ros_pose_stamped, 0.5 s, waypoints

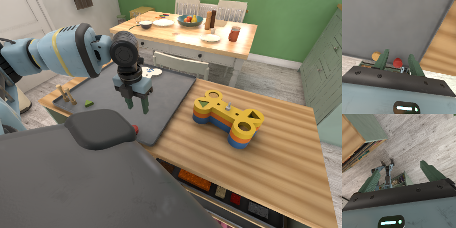R 383 -360 230, 1 0 -100, 0 -100 0, 110. L 353 427 82, 1 -1 -100, 36 -93 1, 53. Base. Head 46 46. Camera 156 58 464, 49 50 -72, 72 -70 0
right_pose: {position: {x: 0.3833, y: -0.3599, z: 0.2303}, orientation: {x: -1.000, y: 0.000, z: -0.003, w: 0.001}}
right_gripper: {position: 0.1100}
left_pose: {position: {x: 0.3534, y: 0.4268, z: 0.0823}, orientation: {x: 0.983, y: 0.186, z: 0.003, w: 0.003}}
left_gripper: {position: 0.0526}
base: {forward: 0.0000, left: 0.0000, turn_left: 0.000}
head: {pan: 0.798, tilt: 0.801}

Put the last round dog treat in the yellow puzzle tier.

right_pose: {position: {x: 0.3833, y: -0.3599, z: 0.2304}, orientation: {x: -1.000, y: 0.000, z: -0.003, w: 0.001}}
left_pose: {position: {x: 0.2762, y: 0.4706, z: 0.0574}, orientation: {x: 0.987, y: 0.158, z: 0.004, w: 0.004}}
left_gripper: {position: 0.0527}
